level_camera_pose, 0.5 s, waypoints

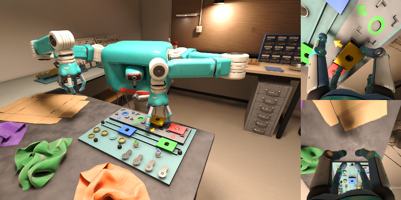R -350 269 640, -1 100 -1, 97 1 25, 32, tips 0 -23 123, 23 0 123, 0 23 123, -23 0 123. L 24 365 543, 0 100 -1, -80 0 60, 59, tips 0 36 123, 76 0 122, 0 -36 123, -82 0 119. Base. Camera 1221, -1 46 89, 100 3 0
R413567410499600499597501525032t500500500i500500500m500500500r500500500 L506591386500600499420500560059t500500500i500500500m500500500r500500500 B500500500

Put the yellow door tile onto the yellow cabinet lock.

R412567410499600499597501525033 L506592387498600499419499558044t500486497m500519495r497500498 B499500500
